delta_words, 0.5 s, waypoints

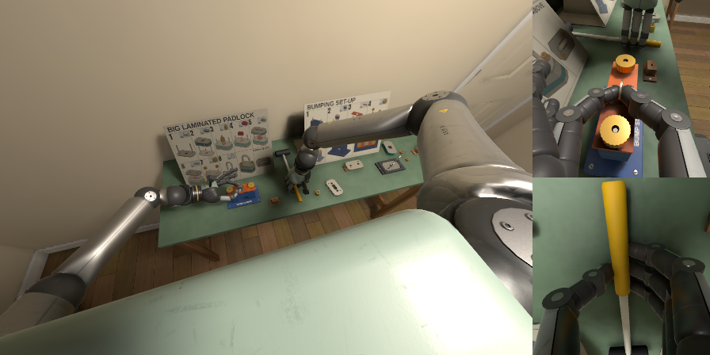R 137 731 398, -3 100 4, -97 -2 -25, 12, tips 0 -15 145, 23 15 146, 0 14 147, -23 14 147. L -115 647 342, 88 35 32, 33 4 -94, 0, tips 0 7 144, 23 -78 145, 0 -7 146, -23 -78 146. Base. Head -16 58. Camera 1599, 0 85 52, 100 0 0

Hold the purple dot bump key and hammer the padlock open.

R right 7 up 8 away 3 tipnear 3 ccw 1 tipleft 16 close 12t500523489i500490496m500486495r500486495 L right 0 tipaway 0t500480489i500499500m500531480r500500500 B500500500 E501500
